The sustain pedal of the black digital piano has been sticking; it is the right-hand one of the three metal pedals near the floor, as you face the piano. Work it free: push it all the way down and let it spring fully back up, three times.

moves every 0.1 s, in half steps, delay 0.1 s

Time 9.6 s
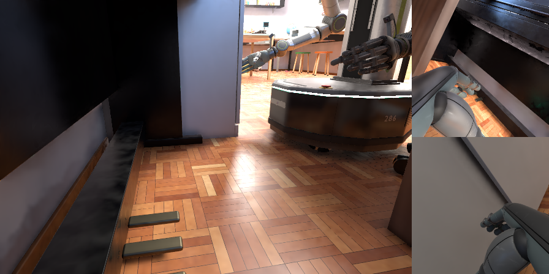C519 R556510603436535431434521572114t518487647i525624648m505625649r485625645l467623622e685453623 L600501431408534521527514595114t518513647i525376648m505376649r485375645l467377622e721449478

hold
L487510501499502498500t500497501i500504501m500504500r500504500l500503501
L467524504498504497500t500493501i500507501m500507500r500507500l500505503
L434542507494506494500t500490501i500509500m500510500r500510500l500507504
L407556510492510491500t500489500i500510500m500511500r500510500l500506503
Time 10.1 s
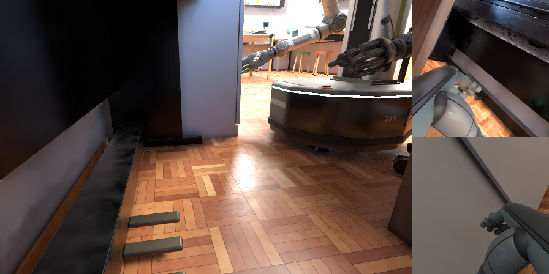C519 R556510603436535431434521572114t518487647i525624648m505625649r485625645l467623622e685453623 L595505431409536522529515595104t518505648i525384650m505382649r485382645l466382625e717452477

L384558510489510486500t500490500i500510500m500511500r500511500l501506503
L372550505486512481500t500490500i500510500m500511500r500511500l500505502
L365536498481510476500t500490500i500510500m500510500r500511500l500506502
L362524486478508471500t500489500i500510500m500511500r500510500l500508502
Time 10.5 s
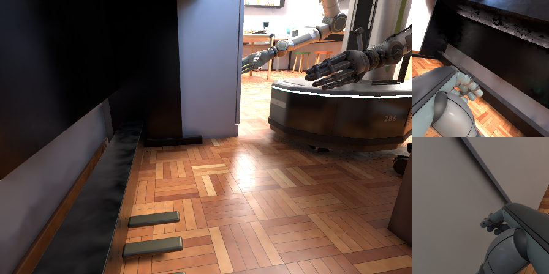C519 R556510603436535431434521572114t518487647i525624648m505625649r485625645l467623622e685453623 L574514433415546524536519591078t518493648i525397649m505397649r485396645l467391629e702464473

L362512474476502468500t500491500i500504500m500505500r500505500l500508501
L366504465472498466500t500497500i500504500m500505500r500505500l500506500
L373496458471492464500t500498500i500503500m500503500l500505500
L382492452470488462500t500498500m500501500
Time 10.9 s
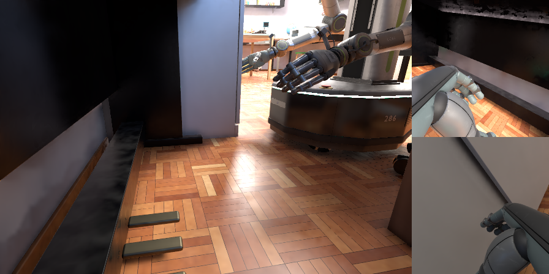C519 R556510603436535431434521572114t518487647i525624648m505625649r485625645l467623622e685453623 L552517427426565517541525588064t518485648i525403649m505404649r485404645l467400630e682474466

L388490451470486462500t500486498i500507499m500504499l500502500
L391492452473484463500t500499500i500501500m500501500
L391492452473482463500
L386490452473482463500
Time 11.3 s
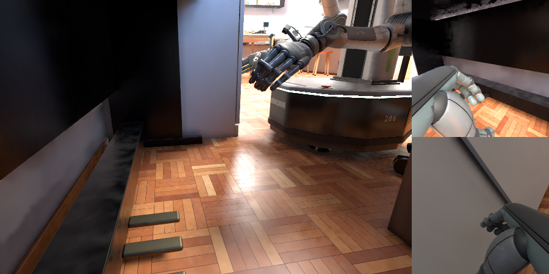C519 R556510603436535431434521572114t518487647i525624648m505625649r485625645l467623622e685453623 L534516417441581499540530587057t518481648i525406649m505406649r485404645l467402630e659480460

L384488451470484462500
L377486448470488462500
L377484441473490463500
L380480430475494463500
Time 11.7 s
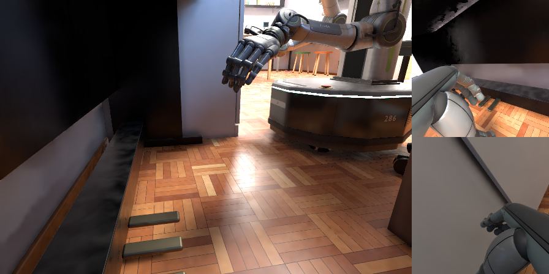C519 R556510603436535431434522572114t518487647i525624648m505625649r485625645l467623622e685453623 L514515407461590481540535585060t518483648i525406649m505406649r485404645l467402630e631480453

L393480413479498466500
L411480397483500468500
L435482394487502475500
L460484403494502483500
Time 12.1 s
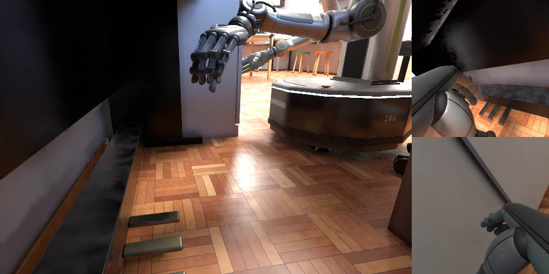C519 R556510603436535431434522572114t518487647i525624648m505625649r485625645l467623622e685453623 L499512391478593471546536581060t518483648i525406649m505406649r485404645l467402630e609473438

L479488431498502489500
hold
L497496488
L501498497
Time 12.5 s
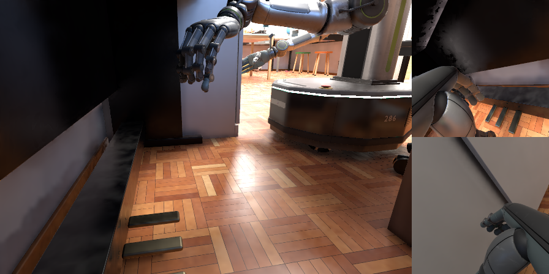C519 R556510603436535431434521572114t518487647i525624648m505625649r485625645l467623622e685453623 L496511382483594471549534581060t518483648i525406649m505406649r485404645l467402630e604470430

hold
hold
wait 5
R500504500e500506500 L502504499e502508499
R500514500e500518500 L502514499e502518499
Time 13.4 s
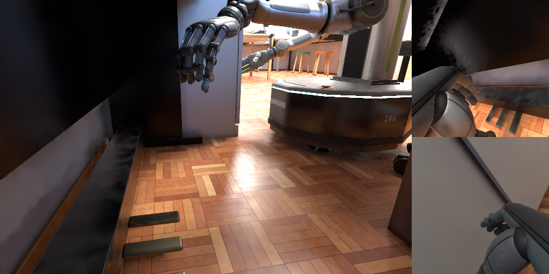C519 R556510603436535431434522572114t518487647i525624648m505625649r485625645l467623622e685453623 L496511382483594471549534580060t518483648i525406649m505406649r485404645l467402630e604470430

R500528500e500530500 L502528499e502532499
R502542499e500544500 L500540500e500542500
R502554499e499552498 L500552500e501550502
R502566499e497558495 L501564502e501554502
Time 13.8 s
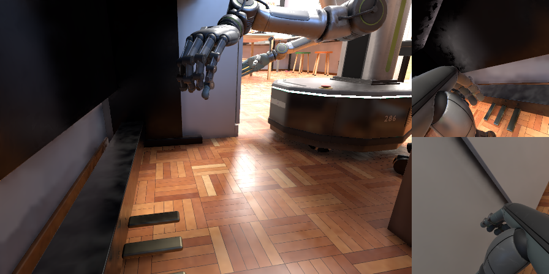C519 R556516603436535431434522572114t518487647i525624648m505625649r485625645l467623622e685459623 L496518382483594471549534580060t518483648i525406649m505406649r485404645l467402630e604476430

R500564500e497558495 L501564502e501554502
R501560502e498556497 L501558502e501554502
R501554502e500554500 L500552500e500554500
R503554501e500554500 L500550500e500554500
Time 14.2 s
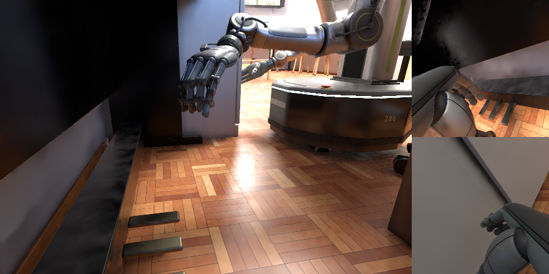C519 R556527603436535431434521572114t518487647i525624648m505625649r485625645l467623622e684469623 L496528382483594471549534580060t518483648i525406649m505406649r485404645l467402630e604486430

R503554501e500554500 L500552500e500554500
R500550500e500552500 L500550500e502554499
R500550500e500552500 L502550499e502554499
R500552500e500552500 L502550499e502552499
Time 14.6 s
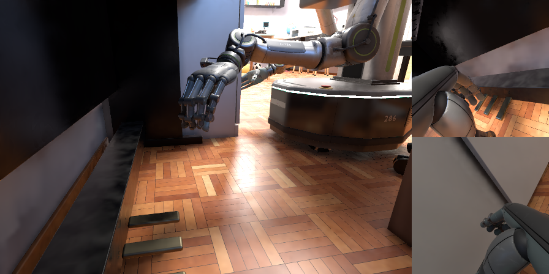C519 R556536603436535431434522572114t518487647i525624648m505625649r485625645l467623622e684478623 L496537382482594471549534580060t518483648i525406649m505406649r485404645l467402630e604495430

R502550499e500552500 L502548499e502552499
R500550500e500552500 L500548500e500552500
R500550500e501552502 L500548500e500552500
R501552502e500552500 L500552500e500552500
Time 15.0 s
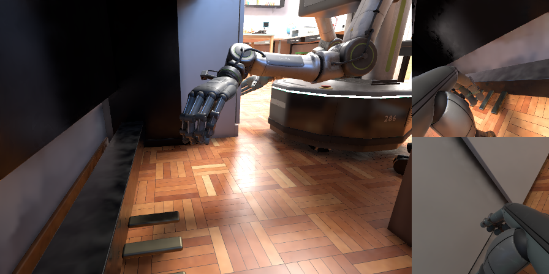C519 R556545603436535431434522572114t518487647i525624648m505625649r485625645l467623622e684487623 L496546382483594471549534581060t518483648i525406649m505406649r485404645l467402630e605504430

R501552502e500552500 L500552500e500552500
R503550501e500552500 L500550500e500552500
R502550499e502552499 L500548500e500552500
R502550499e502552499 L500548500e500552500
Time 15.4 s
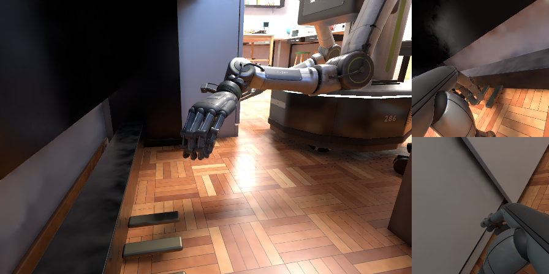C519 R556554603436535431434521572114t518487647i525624648m505625649r485625645l467623622e684496623 L496555382483594471549534580060t518483648i525406649m505406649r485404645l467402630e604513430

R500544500e501550502 L500542500e502552499
R500534500e503544505 L500534500e501548497
R500520500 L500520500e502532499
hold
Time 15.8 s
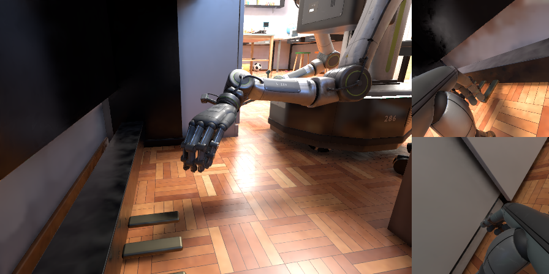C519 R556561603436535431434521572114t518487647i525624648m505625649r485625645l467623622e685504623 L496562382482594471549534581060t518483648i525406649m505406649r485404645l467402630e604521430

hold
hold
hold
L484504470
L469508437
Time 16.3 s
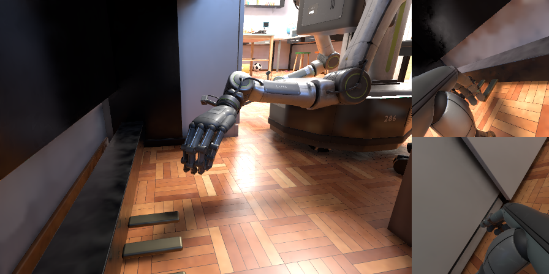C519 R556561603436535431434522572114t518487647i525624648m505625649r485625645l467623622e685504623 L496562381482594471549534580060t518483648i525406649m505406649r485404645l467402630e604521429

L454516409
L452526405
L458542416
L468556435
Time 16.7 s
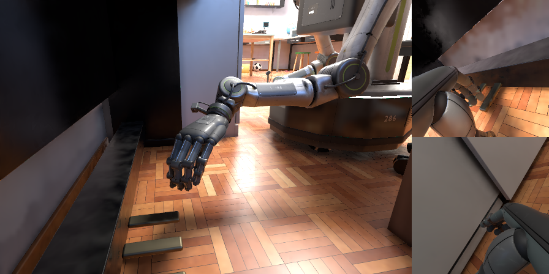C519 R556561603436535431434521572114t518487647i525624648m505625649r485625645l467623622e685504623 L488567366483594471549534581060t518483648i525406649m505406649r485404645l467402630e594513420

L484562463
L497564488
L505562501498502501500
L508562505
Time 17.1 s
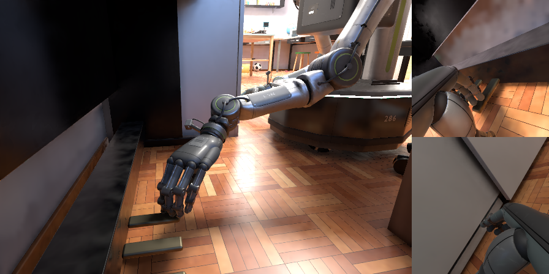C519 R556561603436535431434521572114t518487647i525624648m505625649r485625645l467623622e685504623 L486576360482594470549535580060t518483648i525405649m504406648r485404645l467402630e588509419

L512572509
L514574508
L514564508i501502500
Li501504501
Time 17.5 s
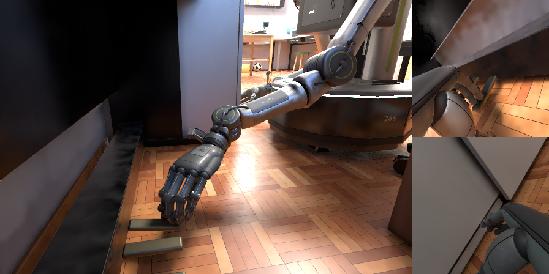C519 R556561603436535431434522572114t518487647i525624648m505625649r485625645l467623622e685504623 L486580361479592467548540578063t518483648i524402649m504404648r485404645l467402630e586508421

Lm501502501
Li502507501
Li502508501m501504502
L510546501i502509501
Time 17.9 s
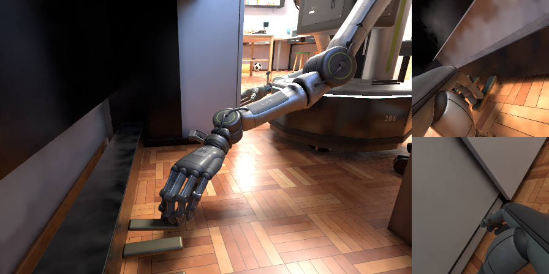C519 R556561603436535431434522572114t518487647i525624648m505625649r485625645l467623622e685504623 L486581361478591465547541578064t518483648i524401649m505403649r485404645l467402630e586509421

L507528500i502509501m501505502
L503506498i502510500m501505501
L500480496
L495458496i501510500
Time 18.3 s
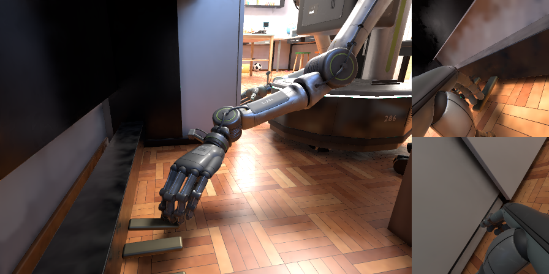C519 R556561603436535431434522572114t518487647i525624648m505625649r485625645l467623622e685504623 L486578361479592466548539579060t518483648i526405650m505406649r485404645l467402630e588509420

L497458499m500503501
L498466501i499505499
Li499497500m499499500
L500488500i499494500m499497500
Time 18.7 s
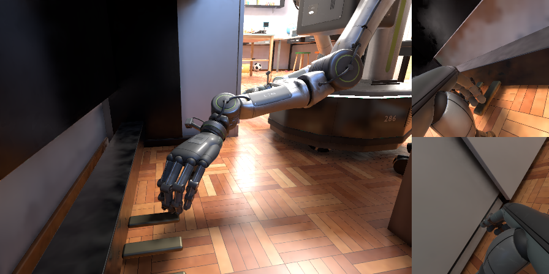C519 R556561603436535431434522572114t518487647i525624648m505625649r485625645l467623622e685504623 L486572361482594470549535580055t518483648i526412649m505408650r485404645l467402630e590510418

L500514500i499494500m500497499
L502532499
L504548502i500498500
L509556506
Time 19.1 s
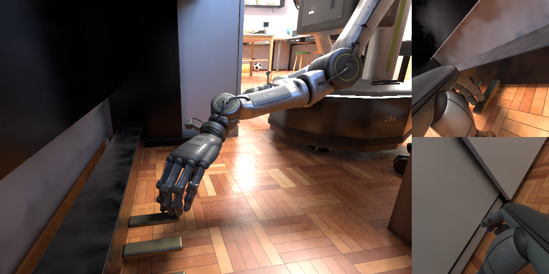C519 R556561603436535431434521572114t518487647i525624648m505625649r485625645l467623622e685504623 L486575360482594470549535580060t518483648i525406649m505406648r485404645l467402630e588509418

L510562508m500500501
L512570509
L513566506m500501501
L515562505i501504500m500502501
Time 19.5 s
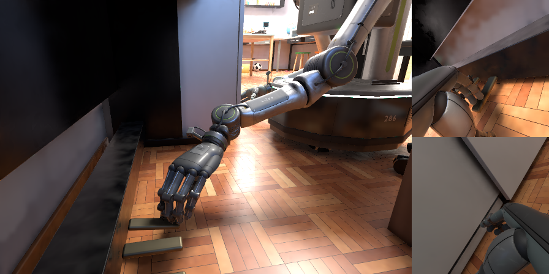C519 R556561603436535431434522572114t518487647i525624648m505625649r485625645l467623622e685504623 L486580361479592467548539579063t518483648i524402649m505403649r485404645l467402630e586508421

L515556505m500503501
Li501506501
Li502507501m500505501
Li502509501
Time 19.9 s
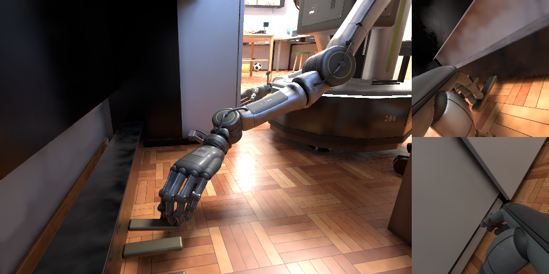C519 R556561603436535431434522572114t518487647i525624648m505625649r485625645l467623622e685504623 L486581361478591465547541578064t518484648i524401649m504402649r485404645l467402630e586508421

Li502510501m500506501
L511548503i502511501m500507501
L509530499m500507501
L505506497i502512500m501508501
L500480496i502512500
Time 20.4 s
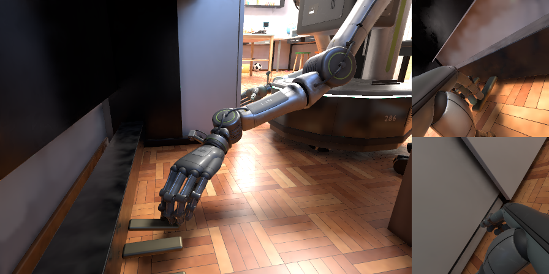C519 R556561603436535431434522572114t518487647i525624648m505625649r485625645l467623622e685504623 L486580361478591466547540578062t518484648i525403650m505404649r485404645l467402630e587509421

L498458497i502512499m500507500
L497460499m500506500
L500468500509500495500i500506499
L497472499i499497500m500499500
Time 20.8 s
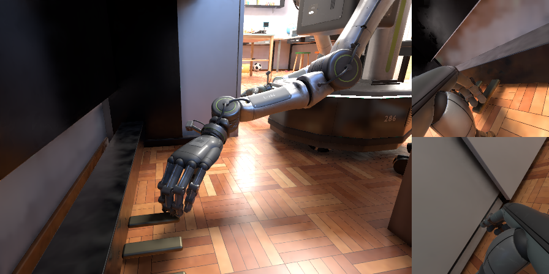C519 R556561603436535431434522572114t518487647i525624648m505625649r485625645l467623622e685504623 L486573361482594470549535580053t518484648i527414649m505411649r485404645l467402630e589510418

L500488500i498492501m500495500
L503512501
L503532501i499495500
L504546502
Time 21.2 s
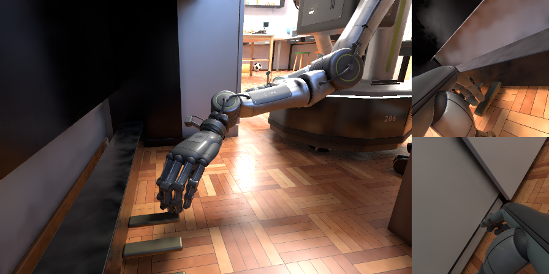C519 R556561603436535431434521572114t518487647i525624648m505625649r485625645l467623622e685504623 L486574361482594471549534580059t518483648i525406650m505406649r485404645l467402630e589509418

L506556506
L510562508m500499501
L512570509
L513566506
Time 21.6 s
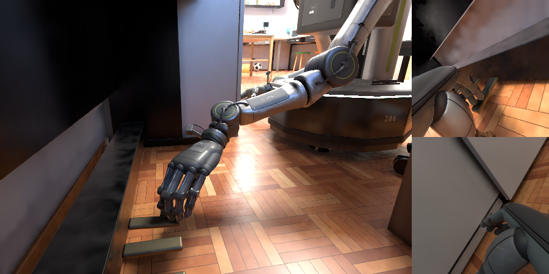C519 R556561603436535431434522572114t518487647i525624648m505625649r485625645l467623622e685504623 L486579361480593468548537579062t518483648i524403649m504404649r485404645l467402630e586508420

L515562505i501503500
Li501505501
L514554503
Li501507501m501503502
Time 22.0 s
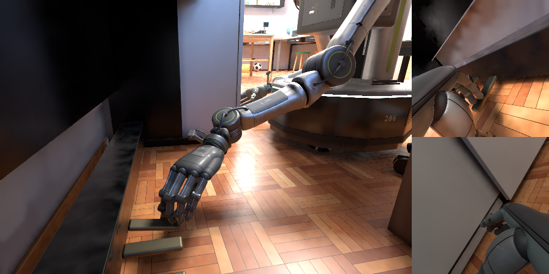C519 R556561603436535431434522572114t518487647i525624648m505625649r485625645l467623622e685504623 L486581361478591466547541578064t518484648i524401649m504402648r485404645l467402630e586508421

Li502508501m501504502
Li502509501m501505502
L511548503t500504500i502506501m501501502r500496500l500496500
L507532500t500507500i502502501m501497502r500493500l500494500
L505508497t500510500i502497501m501491501r500490500l501494500
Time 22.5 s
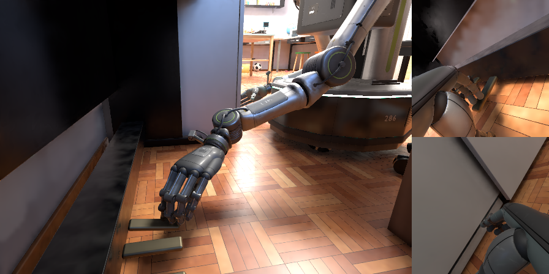C519 R556561603436535431434521572114t518487647i525624648m505625649r485625645l467623622e685504623 L486581361478591465547541578066t518485648i525401649m505403649r485402645l467400630e586509421

L499476494t500511500i502492501m500487501r500490500l501494499
L496446493t500511500i501487500m500482500r500489500l501493498
L501430506509502492500t500511500i501485499m500482500r500489500l500492497
L507408519t500511500i499486499r500489500l500491497
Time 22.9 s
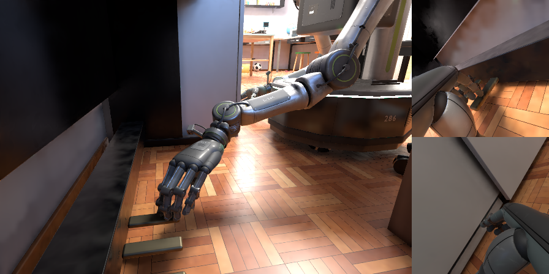C519 R556561603436535431434522572114t518487647i525624648m505625649r485625645l467623622e685504623 L486576361481593469548537580093t518499648i527390650m505386650r485389645l468391628e590510419

L523402545502506499500t500511499i499489499m499493499r500490500l499491496
L537412564500508500500t500508499i498494499m499497500r500492500l499492496
L548422583498508501500r500495500l499493497
L555428598498508501500m500499500
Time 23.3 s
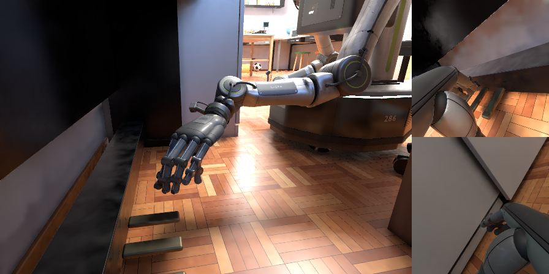C519 R556561603436535431434522572114t518487647i525624648m505625649r485625645l467623622e685504623 L490560369481593470551536578114t518512647i525376649m505376649r485376645l467380624e600517421

L555440598498508501500
L550454589498508501500t500501500
R500500500 L537470564498506501500
hold
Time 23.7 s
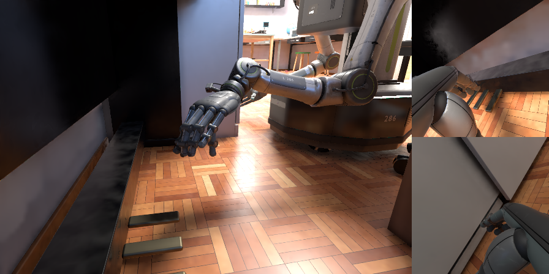C519 R556561603436535431434521572114t518487647i525624648m505625649r485625645l467623622e685504623 L498550384478593470554537575114t518513647i525376648m505375649r485375645l467378623e610523431

L510494513
L504498502
hold
hold
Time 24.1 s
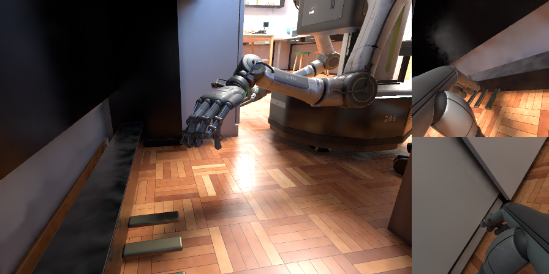C519 R556561603436535431434522572114t518487647i525624648m505625649r485625645l467623622e685504623 L500549387478593470555538575114t518513647i525376648m505375649r485375645l467378623e611524432

hold
hold
hold
hold
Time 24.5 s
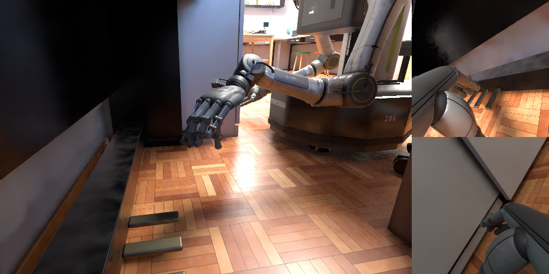C519 R556561603436535431434522572114t518487647i525624648m505625649r485625645l467623622e685504623 L500549387478593470555537575114t518513647i525376648m505375649r485375645l467378623e611524432

hold
hold
hold
hold
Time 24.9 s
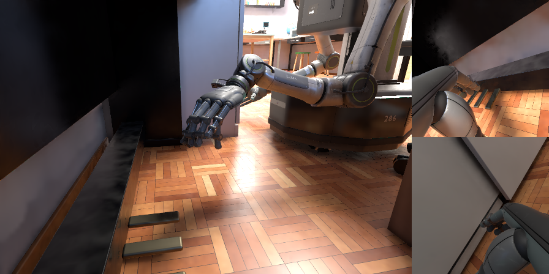C519 R556561603436535431434522572114t518487647i525624648m505625649r485625645l467623622e685504623 L500549387478593470555537575114t518513647i525376648m505375649r485375645l467378623e611524432

done
